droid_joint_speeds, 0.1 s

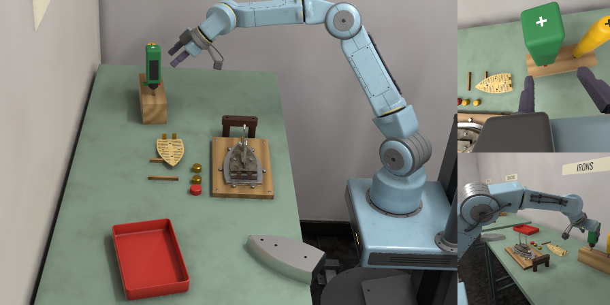R joints 45 36 43 73 -21 42 -30, 720 -182 190, 70 9 -71, 14 -99 0, 62. Torso joints 375. Base. Camera 661 1702 1165, -5 -83 -56, -100 2 6

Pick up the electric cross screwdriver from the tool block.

[-0.31, 0.22, -0.15, -0.46, -0.14, 0.20, 0.02, 0.14, 0.000, 0.000, 0.000, 0.00]
